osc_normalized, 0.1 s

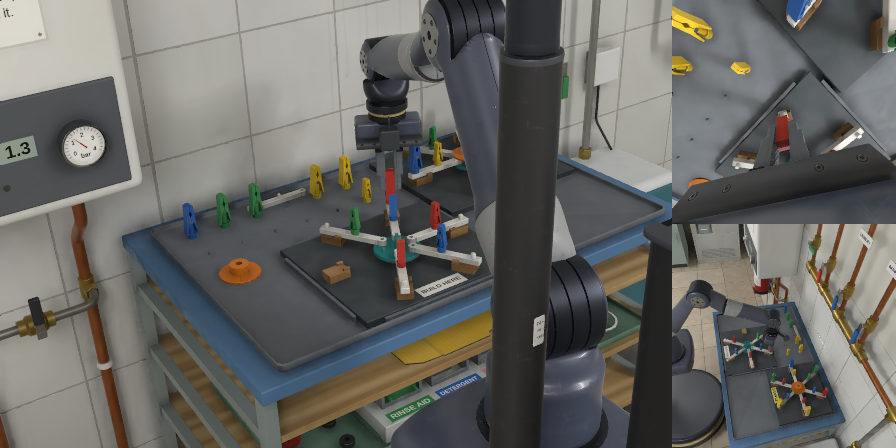R 599 -133 87, -1 0 -100, -49 -87 0, 15. Base. Camera -599 648 772, 77 -43 -47, -51 -86 -6

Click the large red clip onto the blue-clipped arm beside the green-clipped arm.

[-0.001, 0.001, -0.013, 0.000, 0.000, 0.000, 0.98, 0.000, 0.000, 0.000]
